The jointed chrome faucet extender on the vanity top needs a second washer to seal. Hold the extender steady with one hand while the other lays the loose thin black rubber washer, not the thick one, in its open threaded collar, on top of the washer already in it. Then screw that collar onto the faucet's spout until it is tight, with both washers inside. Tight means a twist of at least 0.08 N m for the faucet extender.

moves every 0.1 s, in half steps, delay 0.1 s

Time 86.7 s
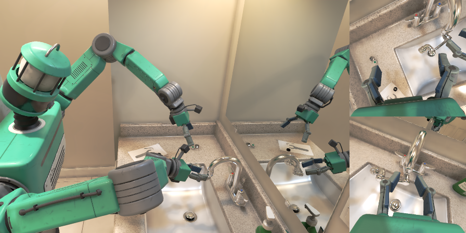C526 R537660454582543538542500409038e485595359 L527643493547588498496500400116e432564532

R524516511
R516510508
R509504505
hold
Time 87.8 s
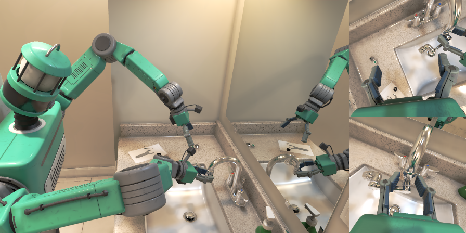C526 R543664457582542538542500409038e487599363 L527643493547588498496500400116e432564532

hold
hold
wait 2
R496496499500498500500
R497496497500488500500
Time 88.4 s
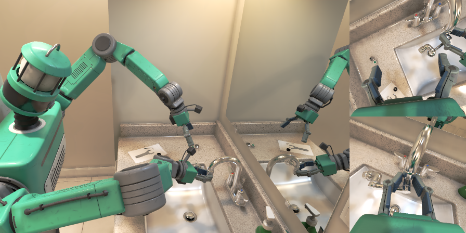C526 R543664457582542538542500409024e487599363 L527643493547588498496500400116e432564532

R497496497500476500500
R500496496500472500500
R500496496500472500500
R500498496500470500500
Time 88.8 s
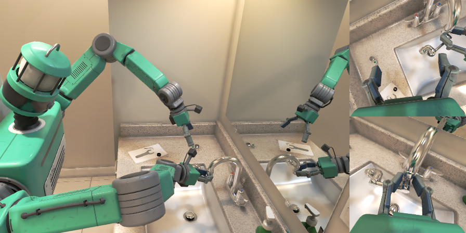C526 R543664457575542551556500417024e487600357 L527643493547588498496500400116e432564532

R501498498501472498500
R500498500499484497500
hold
hold
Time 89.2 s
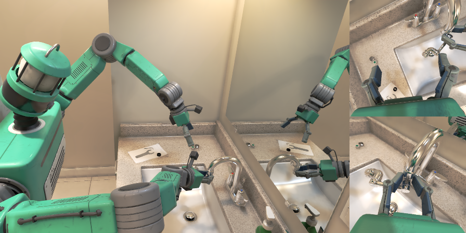C526 R543664456567542562568500427023e487602350 L527643492547588498496500400116e432564532

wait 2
R499498502
hold
R499498502500498500500
R500498500500490500500
R500498500500480500500
R502498501500476500500
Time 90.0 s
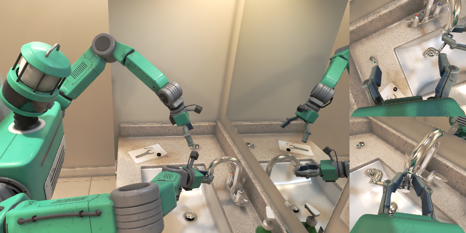C526 R543664456565542563570500428023e487602349 L527643493547588498496500400116e432564532

R502498501498476499500
R502498501499476497500
R504498501499478497500
R503498503498486499500
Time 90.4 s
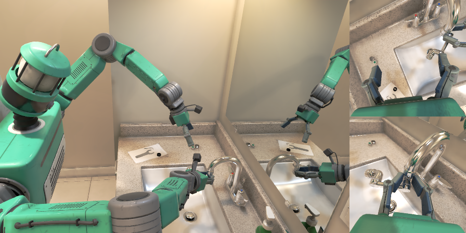C526 R543664455553542574581500442022e487604344 L527643492547588498496500400116e432564532

hold
hold
hold
R502498507501500498510
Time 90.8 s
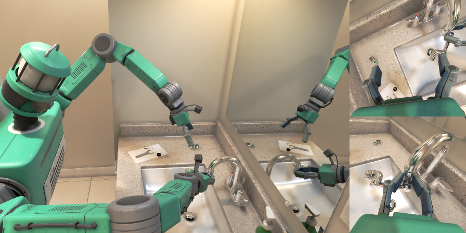C526 R543664455548542577585500447021e487604343 L527643492547588498496500400116e432564532

R502498507501500498509
hold
hold
hold
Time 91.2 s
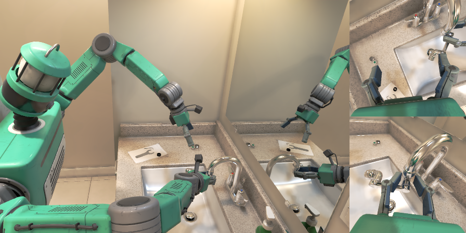C526 R544664455548542577585500447031e487605343 L527643492547588498496500400116e432564532

hold
R496496499
hold
R498498499500502500500
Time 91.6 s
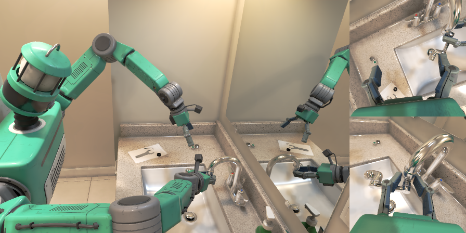C526 R544664456548542577585500447031e487605343 L527643493547588498496500400116e432564532

R499498504500508500500
R499498504500510500500
hold
R498498499500502500500
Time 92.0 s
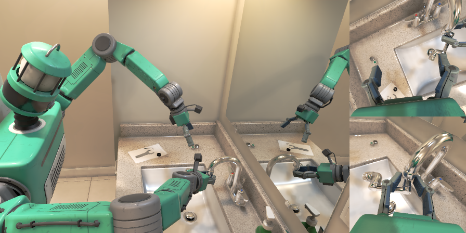C526 R544664456552542575582500443031e487604344 L527643493547588498496500400116e432564532

hold
hold
R496496499500500500470
hold
R498496499
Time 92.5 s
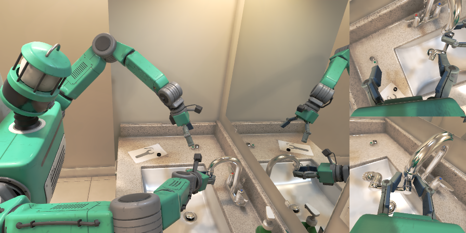C526 R544664456552542574582500443031e487604345 L527643493547588498496500400116e432564532

hold
hold
hold
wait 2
R497496501500494500500
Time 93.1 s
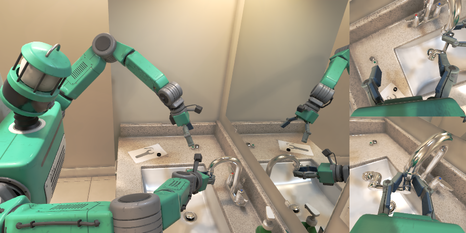C526 R544664456552542574582500443025e487604345 L527643493547588498496500400116e432564532

R497496501500486500500
R498496499500480500500
R498496499500476500500
R498496499500476500500
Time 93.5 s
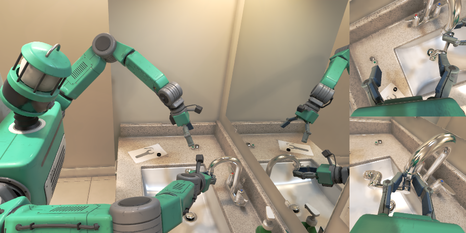C526 R544664456544542579588500452025e487605343 L527643493547588498496500400116e432564532

R497496501501476498500
R497496501501474498500
R497496501500474500500
R496498499500482500500
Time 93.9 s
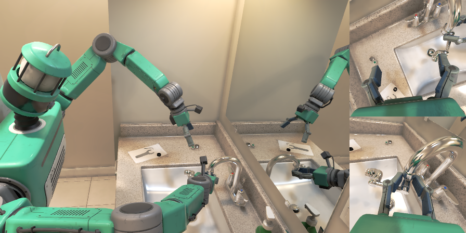C526 R545664456529542586595500468025e488608342 L528643493547588498496500400116e432564532

R496498499501492498500
hold
hold
R494498498498498499517
